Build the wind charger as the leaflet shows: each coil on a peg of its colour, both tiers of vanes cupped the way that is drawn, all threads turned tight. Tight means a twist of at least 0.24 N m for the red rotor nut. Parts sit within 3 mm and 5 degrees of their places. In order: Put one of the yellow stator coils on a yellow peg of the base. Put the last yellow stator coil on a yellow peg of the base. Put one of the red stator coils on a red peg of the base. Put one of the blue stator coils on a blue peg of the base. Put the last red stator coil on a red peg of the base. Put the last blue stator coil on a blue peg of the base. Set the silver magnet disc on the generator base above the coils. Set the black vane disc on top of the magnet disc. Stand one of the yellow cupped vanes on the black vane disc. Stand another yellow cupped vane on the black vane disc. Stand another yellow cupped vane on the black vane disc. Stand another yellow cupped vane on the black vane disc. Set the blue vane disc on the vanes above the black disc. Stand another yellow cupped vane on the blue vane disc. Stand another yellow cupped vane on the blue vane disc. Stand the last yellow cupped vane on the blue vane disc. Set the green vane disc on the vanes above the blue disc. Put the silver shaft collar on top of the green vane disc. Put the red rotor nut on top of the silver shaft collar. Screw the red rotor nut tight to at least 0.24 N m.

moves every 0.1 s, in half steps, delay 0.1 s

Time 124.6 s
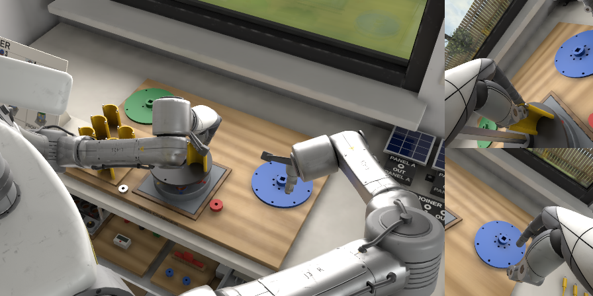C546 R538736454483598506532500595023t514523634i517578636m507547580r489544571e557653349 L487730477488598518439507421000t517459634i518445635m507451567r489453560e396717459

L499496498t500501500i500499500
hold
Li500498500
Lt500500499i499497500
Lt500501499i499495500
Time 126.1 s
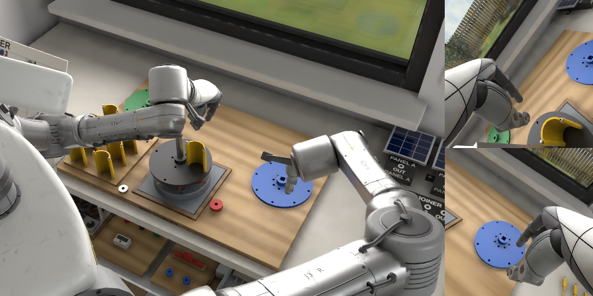C546 R538736454483598506532500595023t514523634i517578636m507547580r489544571e557653349 L487718488489598518433506426009t516468634i516431636m507455578r489457571e398711466

L449502585500516500500m500499502
L423498561500520500500
L402504535500522500500
L391518517500522500500m500499501
L391536507500518500500
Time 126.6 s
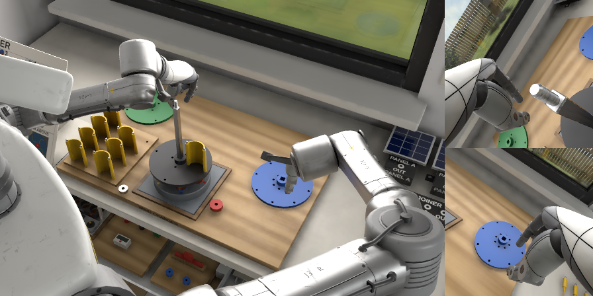C546 R538736454484598506532500595023t514523634i517578636m507547580r489544571e557653349 L470719505491598519422505438009t516467634i516431636m507454580r489457571e375702470

L397550505501514502500
L403562504501512502500
L408566505501510502500
L424564503500508500500
L445554501500506500500
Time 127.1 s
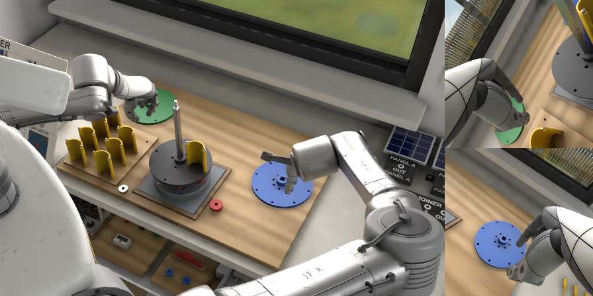C546 R538736454483598506532500595023t514523634i517578636m507547580r489544571e557653349 L445734507493598520415504448009t516467634i516431636m507453580r489457571e346697457

L468534501
L489512498
hold
hold
L499510498t500499500i500502500
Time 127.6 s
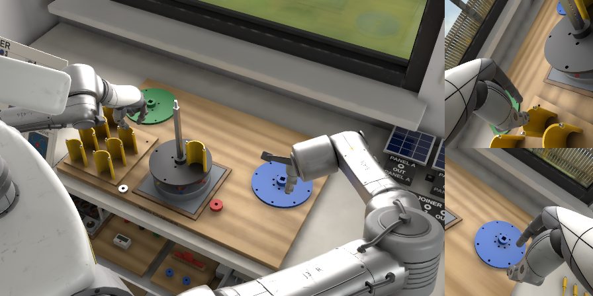C546 R538736454483598506532500595023t514523634i517578636m507547580r489544571e557653349 L439740508493598520414504450009t516467634i516431636m507453580r489457571e340696451

L499524498501500502500t501495500i501506500
L499534496
L501534497t501495500i501506500
L500524496t501496500i501506500
Lt501496500i501506500
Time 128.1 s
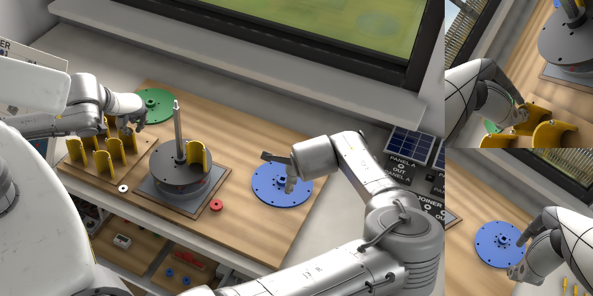C546 R538736454484598506532500595023t514523634i517578636m507547580r489544571e557653349 L439747508492598520414503450001t516462634i517438636m507453580r489457571e341699449

Lt501496500i501506500
L499496498t501496500i500505499
Lt500499500i500503499
Lt501495498i501506498m500500499r500500499
Lt501490496i502510496m500500496r500500497
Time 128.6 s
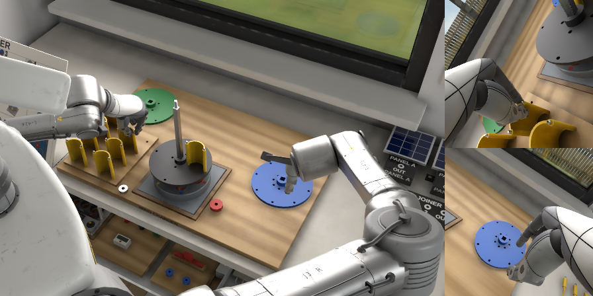C546 R538736454484598506532500595023t514523634i517578636m507547580r489544571e557653349 L439748508492598520414503450000t517459635i518443636m507453580r489457571e341700449

Lt501487495i502513495
Lt501488496m500500496r500500497
Lt501488496m500500497r500500497
L499496498t501488496m500500497r500500497
L499486498t501488496m500500497r500500497
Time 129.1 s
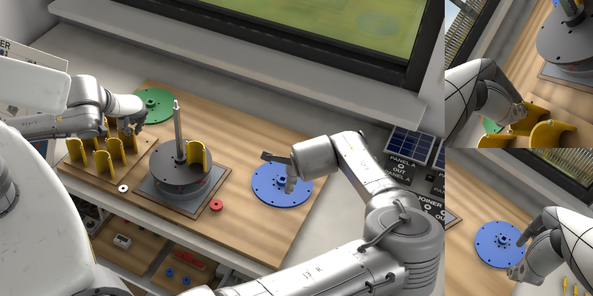C546 R538736454483598506532500595023t514523634i517578636m507547580r489544571e557653349 L439748508492598520414503450000t517458634i518444635m507453575r489457567e341700449

L501476497t501488496m500500497r500499497
L508462504500510500500t501488496m500500497r500499497
L516454509500520500500t501488496m500500497r500499497
L522450513500532500500t500488496m500500497
L523450511500538500500t500488496m500499497r500499498
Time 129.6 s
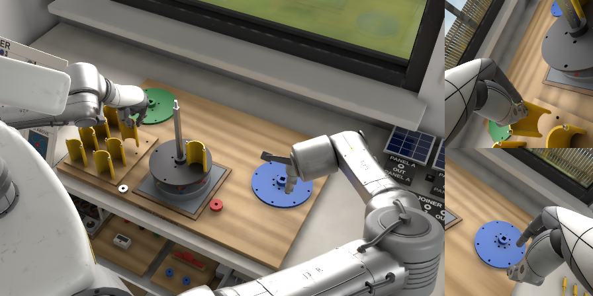C546 R538736454484598506532500595023t514523634i517578636m507547580r489544571e557653349 L442740509494598521409503458000t517458634i518444635m507453570r489455562e340694454

L519452506499542498500t500488496
L514454497499542498500t500488496r500498499
L506458487499542498500t500488496
L500460477500542500500t500488496
L493462464500542500500t500488496
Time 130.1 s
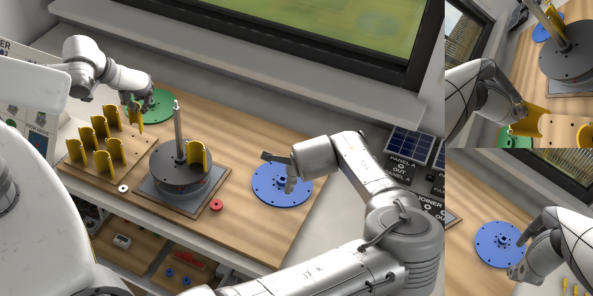C546 R538736454484598506532500595023t514523634i517578636m507547580r489544571e557653349 L446729509502598521400504493000t517458634i518444635m507452568r489453560e338673466

L487464454499542498500t500488496
L483468444497542499500t500488496
L482470436498542501500t500488496
L484474429498542501500t500488496
L487480426498542501500t500488496
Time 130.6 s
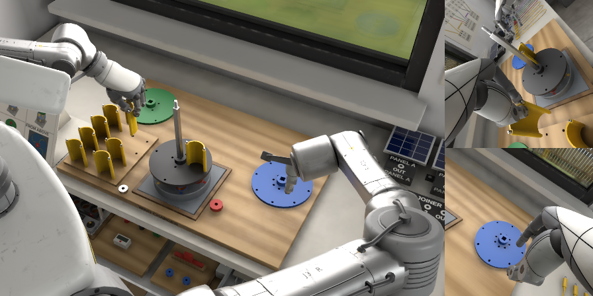C546 R538736454483598506532500595023t514523634i517578636m507547580r489544571e557653349 L443721497510598519405504530000t517458634i518444635m507452568r489453560e335649469

L495486425498542501500t500488496
L506490425498542501500t500488496
L522498428498544501500t500488496
L537504433500544500500t500488496
L553510437500542500500t500488496
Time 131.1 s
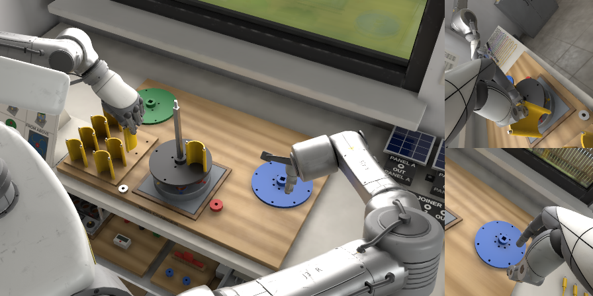C546 R538736454484598506532500595023t514523634i517578636m507547580r489544571e557653349 L445719479516598514422504562000t517458634i518444635m507452568r489453560e337644471

L566516443498542501500t500488496
L577520448497542499500t500488496
L581522455497538499500t500488496
L566522465500528500500t500488496
L543520478500518500500t500488496
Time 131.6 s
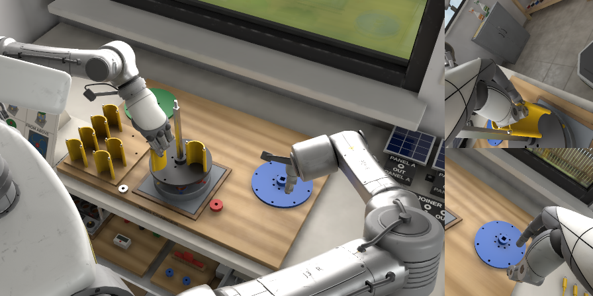C546 R538736454484598506532500595023t514523634i517578636m507547580r489544571e557653349 L463725466520598507448505585000t517458634i518444635m507452568r489453560e354664480

L519510489t500488496
Lt500488496
Lt500488496
Lt500488496
L499498498502502499500t500488496
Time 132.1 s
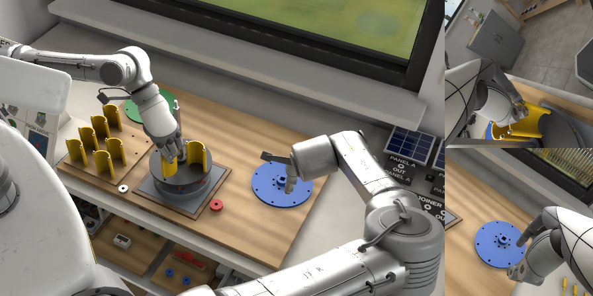C546 R538736454484598506532500595023t514523634i517578636m507547580r489544571e557653349 L467727464520598506453505588000t517458634i518444635m507452568r489453560e361671482

L499500496501506497500t499488496
L498502494502508495500t499488496
L498504494501506497500t499488496
L499502496t499488496
L499504496t499488496
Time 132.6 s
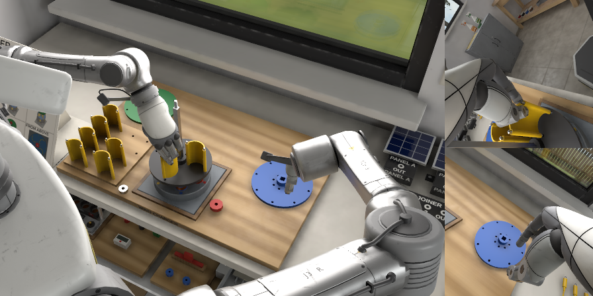C546 R538736454483598506532500595023t514523634i517578636m507547580r489544571e557653349 L467728464522597506457505590000t517458634i518444635m507452568r489453560e361671481

L499506496t499488496
L499508498t499488496
L499508498t499488496
Lt499488496
Lt499488496
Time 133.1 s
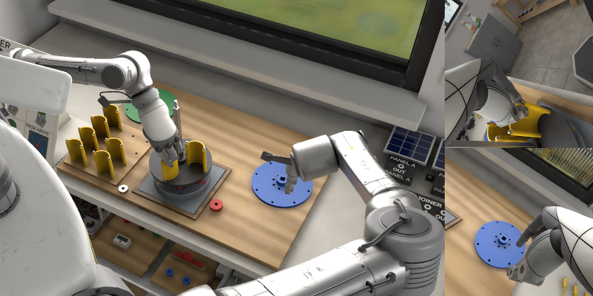C546 R538736454483598506532500595023t514523634i517578636m507547580r489544571e557653349 L467730464522597505457505590000t517458634i518444635m507452568r489453560e361673481

Lt499488496
Lt499488496
Lt500491497i502509497
Lt500497499i501503499
Lt500501500i500499500
hold
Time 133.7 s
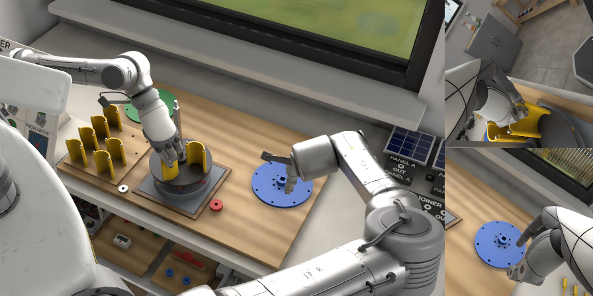C546 R538736454484598506532500595023t514523634i517578636m507547580r489544571e557653349 L467730464522597506457505590000t517458634i518443636m507452568r489453560e361673481

Lt500501500
Lt500501500i500499500
L500496496t499503500i499497500
Lt499507499i499491499m500501503r500501503
L499492498t499508500i499490500m500500505r500501506
L499476498t499506500i499492500m500503506
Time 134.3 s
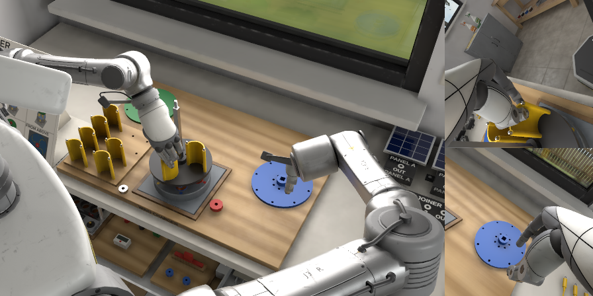C546 R538736454483598506532500595023t514523634i517578636m507547580r489544571e557653349 L467730464522597506457505590001t516463634i517440635m507452568r489454561e362673481

L497456499t499502501m500501507r500501506
L493446505498504501500m500499504r500502505
L483452517497510503500m499499505r500502504
L459474545496520508500m499500502r500501503
L435494567495530510500m500500502
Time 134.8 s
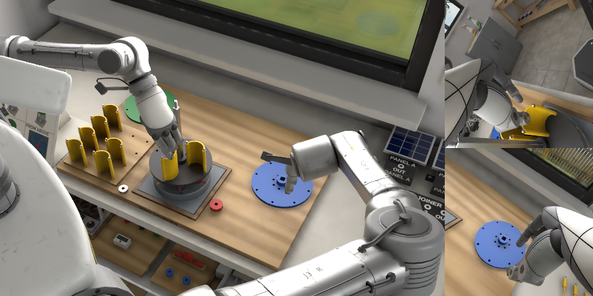C546 R538736454483598506532500595023t514523634i517578636m507547580r489544571e557653349 L466720466522598504460505591010t515468635i517432635m507453577r489456570e361666483

L420512577493534511500m500500502
L413524575494534513500
L412534572495532515500
L413540569497532514500
L416550568497532516500
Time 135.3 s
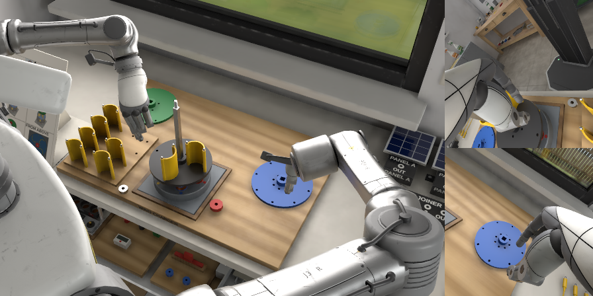C546 R538736454484598506532500595023t514523634i517578636m507547580r489544571e557653349 L446724484513599495485507599009t516468635i517431635m507453580r489456571e359662483

L425556567499532515500
L445560553501530515500
L465556532500524513500
L483536513501516508500
L493514503
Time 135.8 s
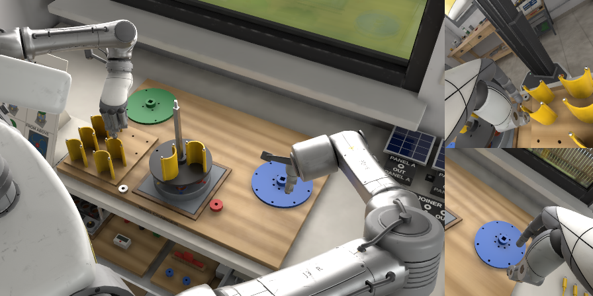C546 R538736454484598506532500595023t514523634i517578636m507547580r489544571e557653349 L429738499501600490510510599009t516468635i517431635m507453580r489456571e365668484

hold
hold
L498512494503498501500t501497500i500502500
L500526494503496501500t501494500i500505500
L500536494t501494500
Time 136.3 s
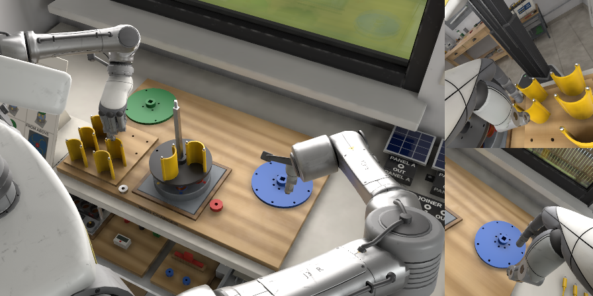C546 R538736454484598506532500595023t514523634i517578636m507547580r489544571e557653349 L428741499499600491512509599009t516467635i517432635m507453580r489456571e366669484

L500536496t501494500i501505500
L499524496502500499500t501495500i501505500
Lt501495500i501505500
Lt501495500i500505500
Lt501495500i500505500
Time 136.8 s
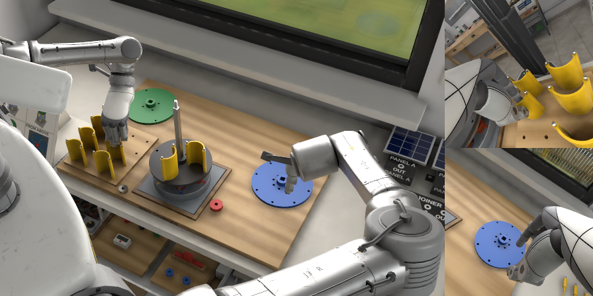C546 R538736454483598506532500595023t514523634i517578636m507547580r489544571e557653349 L428748499499600492511508599000t517459635i518439636m507453580r489456571e367673483

Lt500497499i500503499
Lt501492497i502508497m500500498r500500498
Lt501488495i502512495m500500496r500500497
Lt502484494i502510495r500500497
Lt502483494i501508496m500500497r500500497
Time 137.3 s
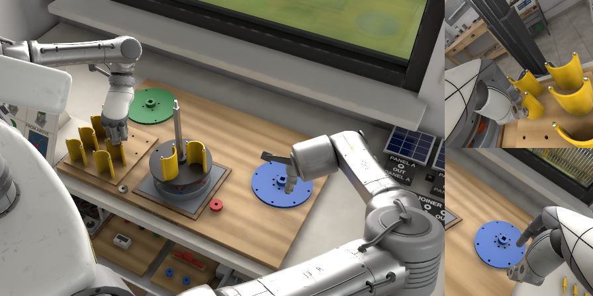C546 R538736454483598506532500595023t514523634i517578636m507547580r489544571e557653349 L428748499499600492511508599000t517459635i518445636m507453578r489456570e367673483

Lt502484494m500500497r500500497
L499496496t501487495i502511495m500500497r500500497
L499488496t501489496m500500497r500500497
L499474498500498500500t500489496i502513495m500500497r500499497
L499454498500488500500t501489496m500500497r500499497
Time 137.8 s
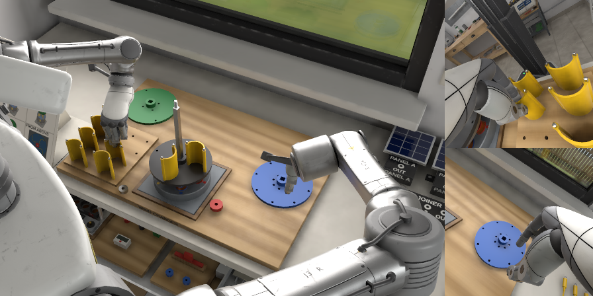C546 R538736454483598506532500595023t514523634i517578636m507547580r489544571e557653349 L428747499499600492511508599000t518456634i518442635m507453574r489456565e366673483

L498438501500478500500t500489496m500500497r500499497
L496424506500468500500t500489496m500500497
L499418513500462500500t500489496m500499497r500499498
L514428525500458500500t500489496e489456506
L535442532500458500500t500489496r500498499
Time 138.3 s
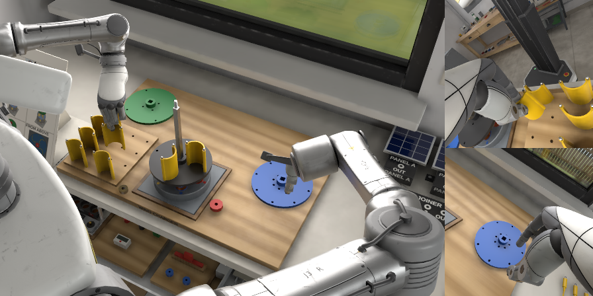C546 R538736454483598506532500595023t514523634i517578636m507547580r489544571e557653349 L428732501500600493490507599000t518456634i518442635m507452569r489455561e360663483

L561458537499458498500t500489496
L580470536499458498500t500489496
L592478534499458498500t500489496
L595482526500458500500t500489496
L594486518502458499500t500489496
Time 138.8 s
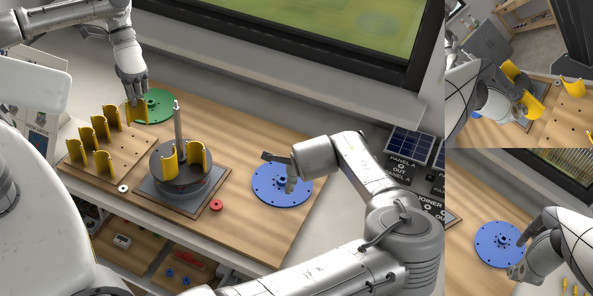C546 R538736454484598506532500595023t514523634i517578636m507547580r489544571e557653349 L444722510503600492455508589000t518456634i518442635m507452568r489453560e366662486

L593486508502458499500t500489496
L582488497502458499500t500489496e528508507
L573490485501458497500t500489496
L561492469501458497500t500489496
L547496455502458499500t500489496
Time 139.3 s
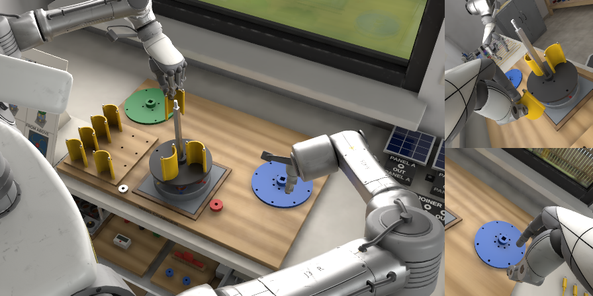C546 R538736454484598506532500595023t514523634i517578636m507547580r489544571e557653349 L466719512505600493426508566000t518456634i518442635m507452568r489453560e374664488

L531498439504458499500t500489496
L518502429503458497500t500489496
L506514425501458497500t500489496
L499526428499460498500t500489496
L497536446499468498500t500489496
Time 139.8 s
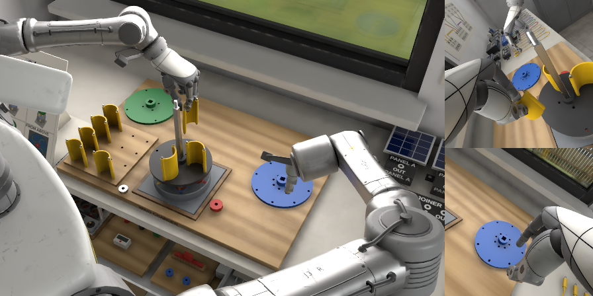C546 R538736454483598506532500595023t514523634i517578636m507547580r489544571e557653349 L474720499506600497406507534000t518456634i518442635m507452568r489453560e365662486

L498542467501478497500t499489496
L499528485501488497500t499489496
L497512493t499489496
Lt499489496
Lt499489496
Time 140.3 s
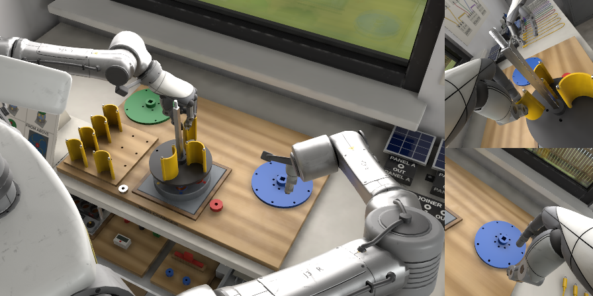C546 R538736454483598506532500595023t514523634i517578636m507547580r489544571e557653349 L474727492508600498402508517000t518456634i518442635m507452568r489453560e360666482

Lt499489496
Lt499489496
L499498498500502500500t499489496
L499498496502506499500t499489496
L498498494501508497500t499489496
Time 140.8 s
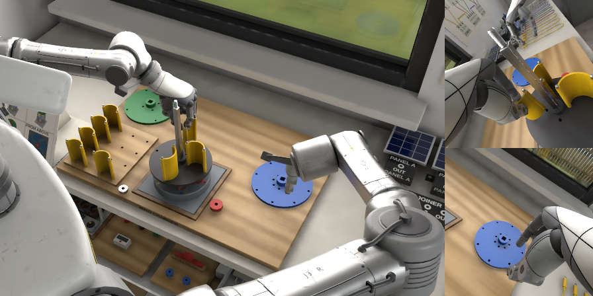C546 R538736454484598506532500595023t514523634i517578636m507547580r489544571e557653349 L474727492508600498402509518000t518456634i518442635m507452568r489453560e360666482

L498498494501508497500t499489496
L496500495501508497500t499489496
L496500495501508497500t499489496
L496498495501506497500t499489496
L499498496t499489496
